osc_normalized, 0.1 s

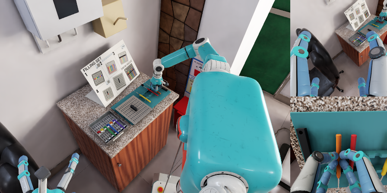R 323 -545 792, 3 3 -100, 97 23 4, 7, tips 0 -10 121, 12 0 122, 0 11 122, -11 0 122. L 441 330 1340, 47 -71 -52, -62 -69 38, 126, tips 0 73 123, 73 0 123, 0 -73 123, -73 0 123. Base. Camera 202 442 1792, 13 -66 -74, -98 -21 1

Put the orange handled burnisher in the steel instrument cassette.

[0.003, 0.004, 0.035, 0.000, 0.000, 0.000, 1.00, 0.000, 0.000, 0.000, 0.000, 0.000, 0.000, 0.000, 0.000, 0.000, 0.000, 0.000, 0.000, 0.000, 0.000, 0.000, 0.000, 0.000, 0.000, -1.00, 0.000, 0.000, 0.000, 0.000, 0.000, 0.000, 0.000, 0.000, 0.000, 0.000, 0.000, 0.000, 0.000, 0.000, 0.000]
